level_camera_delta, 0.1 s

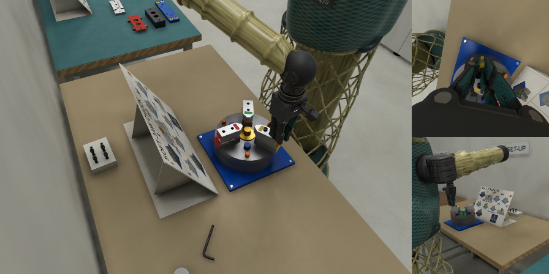R 222 665 581, 1 100 0, -85 0 -52, 12. Base. Camera 832, 1 76 65, 100 -1 0

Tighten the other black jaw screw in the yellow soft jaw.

R492500498500551500488 B500500500
